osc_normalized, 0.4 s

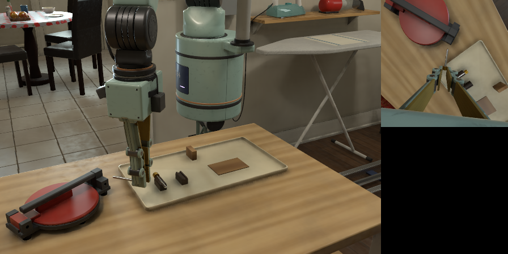R 560 673 74, 0 0 -100, -70 -72 0, 13. Camera 808 1423 538, -41 -82 -40, -89 45 0

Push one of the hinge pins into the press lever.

[0.107, 0.047, -0.032, -0.004, -0.008, -0.456, 1.00]
